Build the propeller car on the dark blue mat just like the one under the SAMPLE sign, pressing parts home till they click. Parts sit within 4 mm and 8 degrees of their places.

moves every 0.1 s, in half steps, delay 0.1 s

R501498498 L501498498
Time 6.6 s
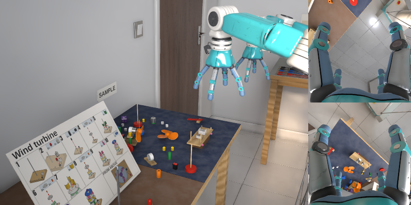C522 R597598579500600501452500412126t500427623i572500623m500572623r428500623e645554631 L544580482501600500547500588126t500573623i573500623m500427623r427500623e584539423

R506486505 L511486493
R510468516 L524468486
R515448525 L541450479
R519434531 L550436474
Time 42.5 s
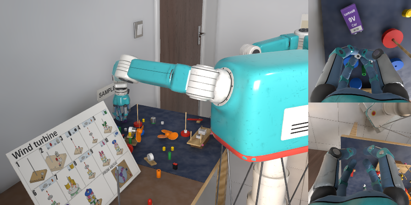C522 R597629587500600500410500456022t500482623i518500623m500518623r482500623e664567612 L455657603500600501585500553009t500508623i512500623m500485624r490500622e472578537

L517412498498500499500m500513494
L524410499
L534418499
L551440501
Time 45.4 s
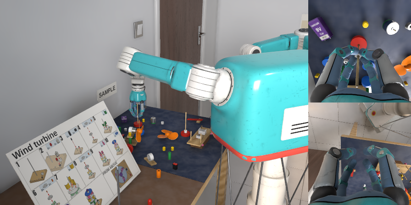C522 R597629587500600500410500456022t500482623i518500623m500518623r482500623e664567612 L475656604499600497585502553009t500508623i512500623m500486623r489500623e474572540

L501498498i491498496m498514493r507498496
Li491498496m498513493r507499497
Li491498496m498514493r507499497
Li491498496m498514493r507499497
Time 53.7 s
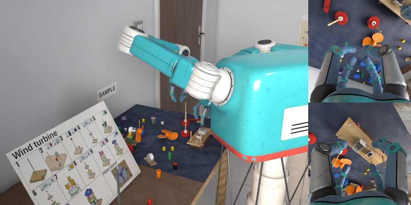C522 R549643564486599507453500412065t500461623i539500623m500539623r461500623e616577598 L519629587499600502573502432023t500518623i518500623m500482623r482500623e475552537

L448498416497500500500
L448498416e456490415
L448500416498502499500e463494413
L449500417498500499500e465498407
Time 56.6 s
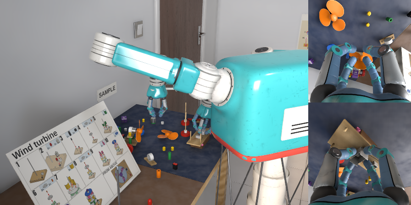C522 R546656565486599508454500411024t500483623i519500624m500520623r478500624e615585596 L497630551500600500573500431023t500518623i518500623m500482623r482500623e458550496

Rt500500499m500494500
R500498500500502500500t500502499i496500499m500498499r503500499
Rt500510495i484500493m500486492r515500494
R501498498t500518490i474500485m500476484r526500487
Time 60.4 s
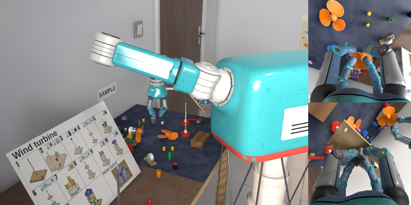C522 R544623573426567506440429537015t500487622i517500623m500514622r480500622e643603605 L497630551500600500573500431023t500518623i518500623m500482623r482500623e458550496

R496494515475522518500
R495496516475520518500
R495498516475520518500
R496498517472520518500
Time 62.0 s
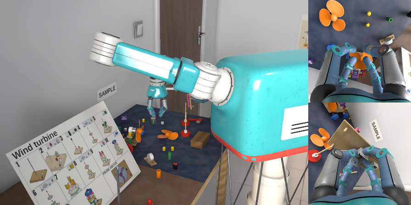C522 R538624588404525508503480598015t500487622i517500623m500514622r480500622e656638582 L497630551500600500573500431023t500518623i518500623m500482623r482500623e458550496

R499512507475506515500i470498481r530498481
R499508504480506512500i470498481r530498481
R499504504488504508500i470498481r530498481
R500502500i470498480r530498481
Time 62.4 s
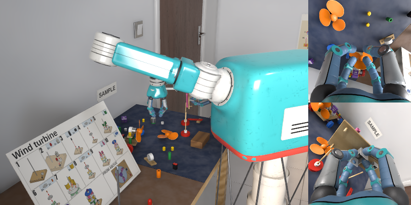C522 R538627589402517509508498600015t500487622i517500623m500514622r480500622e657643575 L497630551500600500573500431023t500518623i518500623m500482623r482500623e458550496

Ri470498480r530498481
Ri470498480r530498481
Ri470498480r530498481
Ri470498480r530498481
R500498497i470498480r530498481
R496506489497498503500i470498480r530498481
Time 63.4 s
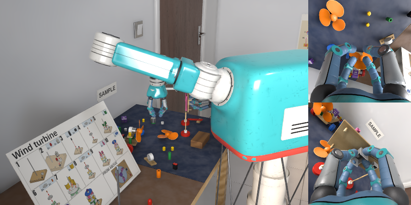C522 R537631587401514508508501600015t500487622i517500623m500514622r480500622e657646572 L497630551500600500573500431023t500518623i518500623m500482623r482500623e458550496

R500514500i470498480r530498481
R500508500i470498480r530498481
Ri470498480r530498481
Ri470498480r530498481
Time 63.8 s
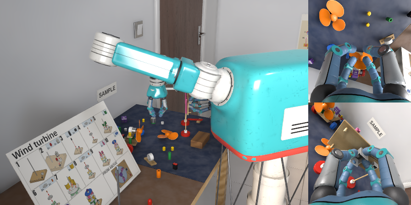C522 R537633587401514507508501600015t500487622i517500623m500514622r480500622e658646571 L497630551500600500573500431023t500518623i518500623m500482623r482500623e458550496

Ri470498480r530498481
Ri470498480r530498481
Ri470498480r530498481
Ri470498480r530498481
Ri470498480r530498481
Ri470498480r530498481
Ri470498480r530498481
Ri470498480r530498481
Ri470498480r530498481
R501506498i470498480r530498481
R501520498500500503500i470498480r530498481
R501534498i470498480r530498481
R501538498500502500500i470498480r530498481
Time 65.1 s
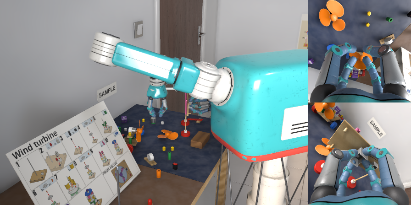C522 R537635587401513507508501600015t500487622i517500623m500514622r480500622e658646571 L497630551500600500573500431023t500518623i518500623m500482623r482500623e458550496

R501538498i470498480r530498481
R501538498i470498480r530498481
R500540500t500520487i470497480r530497481
R500538500502500501500i470497480r530497480
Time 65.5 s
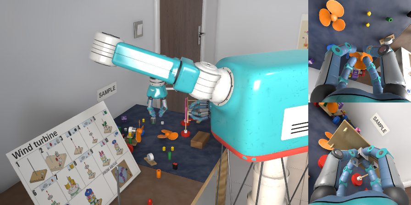C522 R537644587401513508508501600015t500487622i517500623m500514622r480500622e660647569 L497630551500600500573500431023t500518623i518500623m500482623r482500623e458550496

R501536498i470497480r530497481
R501534498i470497480r530497481
R501526498i470497480r530497481
Ri470497480r530497481
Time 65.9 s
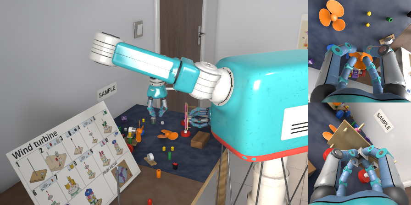C522 R537653586401512508508500600015t500487622i517500623m500514622r480500622e661647570 L497630551500600500573500431023t500518623i518500623m500482623r482500623e458550496

Ri470497480r530497481
Ri470497480r530497481
Ri470497480r530497481
R500498500t500511494i484498491m500484491r517498492 L501504511500502500500t500509500i509500500m500492500r491500500
Rt500501500i499500500m500499500r501500500 L505512532500504500500t500511500i511500500m500489500r489500500
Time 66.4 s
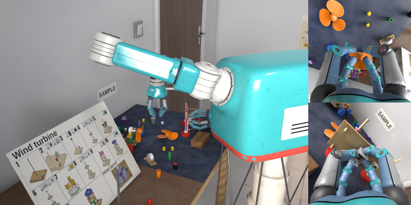C522 R537654587401512508508500600015t500487622i517500623m500514622r480500622e661647570 L497630551500600500573500431023t500518623i518500623m500482623r482500623e458550496

Rt500498500i501500500m500501500r499500500 L506520556500508500500i510500500r490500500
Rt500497500i502500500m500502500r498500500 L509528574500510500500
Rt500497499i503500499m500503499r497500499 L511532584500510500500
R503496497t500492500i506500500m500508500r494500500 L513532585502512501500
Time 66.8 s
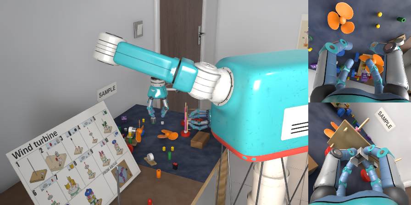C522 R537654587401512508508501600020t500484623i519500623m500517623r477500623e661647570 L498634562500600499569500428043t500528623i528500623m500472623r472500623e459553508

R515496497r493500500 L511532584503512500500e528522577
R538494495r495500500 L510532586503512500500
R555492493t500497500m500503500r499500500 L511532587502510501500
R565490494r503500500 L513532585500510500500
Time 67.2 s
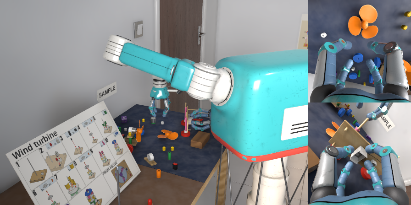C522 R541654586401512508508501600034t500476623i524500623m500524623r471500623e665647570 L500642581500600500563500422045t500529623i529500623m500471623r471500623e465558525

R566488495r504500500 L511532584500512500500
R568488493 L508532582502512501500
R564486498501500496500e563486502 L509526574502510501500
R559482504501500483500e552482509 L507520558502508501500
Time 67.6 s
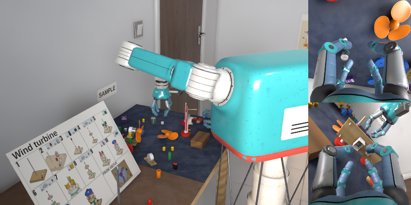C522 R555652585401513508508500600037t500475623i525500623m500525623r474500623e679647568 L503650600500600500556500417045t500529623i529500623m500471623r471500623e474567540

R546476510502498473500 L504512537
R534474515502498466500 L501504514
R524474517505498463500
R522474518503496461500 L500498497501500498500
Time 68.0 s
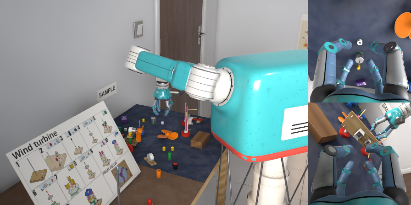C522 R565649587405530508508498600037t500475623i525500623m500525623r475500623e687642572 L504654608500600500553500415045t500529623i529500623m500471623r471500623e480571546

R523474519503496461500
R523474519503496461500
R523474519503496461500 L500496500
R523474519500496462500
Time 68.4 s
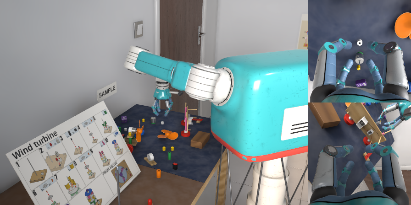C522 R571644592417556507504493600037t500475623i525500623m500525623r475500623e684633585 L504654608500600500553500415045t500529623i529500623m500471623r471500623e480572546

R523476519500496462500
R523476519500496462500
R522476518500494462500
R522476518500494462500
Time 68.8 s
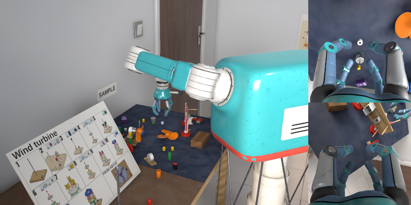C522 R576640596436577505499492600037t500475623i525500623m500525623r475500623e679620597 L504654608500600500553500415045t500529623i529500623m500471623r471500623e480572546

R522476518500494462500
R522474518500494462500
R522476518500492462500
R522476518498492462500
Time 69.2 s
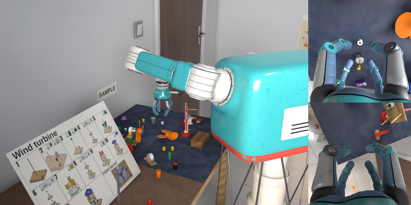C522 R581635600460592503493493600037t500475623i525500623m500525623r475500623e671608605 L504654608500600500553500415045t500529623i529500623m500471623r471500623e480572546

R522476518498494462500
R522478518499494463500e465444518
R519482515500494469500e472438516
R514484511499496476500e480442512
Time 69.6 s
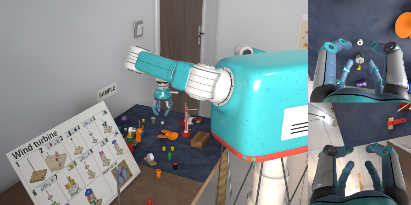C522 R587631605487599501486498599037t500475623i525500623m500525623r475500623e663596610 L504654608500600500553500415045t500529623i529500623m500471623r471500623e480572546

R511488506500498484500e484458507
hold
hold
R501496498500500500500
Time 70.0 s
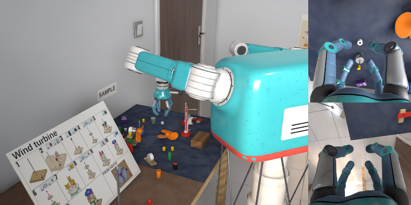C522 R589629607500600500484500599037t500475623i525500623m500525623r475500623e660588611 L504654608500600500553500415045t500529623i529500623m500471623r471500623e480572546

L501496498
L501506498t500496500i495500500m500505500r505500500
L501524498
L500538497499502502500t500496500m500505500r505500500
L500540497t500496500i495500500m500505500r505500500
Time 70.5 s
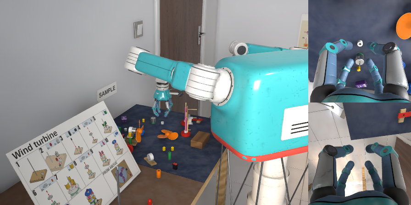C522 R589629607500600500484500599037t500475623i525500623m500525623r475500623e660588611 L504656608500600500553500415039t500526623i526500623m500474623r474500623e480573546

L501538498t500496500i495500500m500505500r505500500
L501536498t500496500i495500500m500505500r505500500
L501528498t500496500i495500500m500505500r505500500
Lt500496500i495500500m500505500r505500500
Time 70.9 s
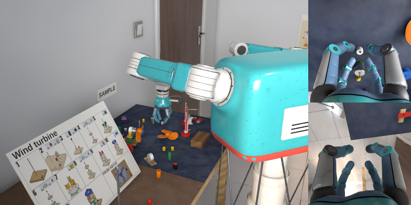C522 R589629607500600500484500599037t500475623i525500623m500525623r475500623e660588611 L504665608500600499552500415029t500521623i521500623m500479623r479500623e482579547

Lt500496500i495500500m500505500r505500500
Lt500496500i495500500m500505500r505500500
Lt500496500i495500500m500506500r505500500
Lt500496500i495500500m500506500r506500500
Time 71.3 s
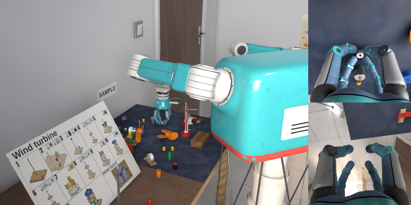C522 R589629607500600500484500599037t500475623i525500623m500525623r475500623e660588611 L504667608500600500552500415019t500516623i516500623m500484623r485500623e482580548

Lt500496500i495500500m500506500r506500500
L500498497t500495501m500506500r504500500
Lt500498498i495500497m500505497r505500497
R500498500 Lt500495496i490500494m500510494r510500494
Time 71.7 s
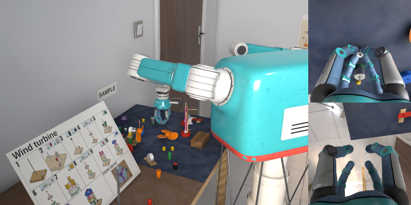C522 R589629607500600500484500599037t500475623i525500623m500525623r475500623e660588611 L504666608500600500552500415011t500513624i513500624m500489625r488500625e482580548

Lt500492494i486500491m500514491r515500491
Lt500491495r514500492
Li487500493
Lt500492496m500512493
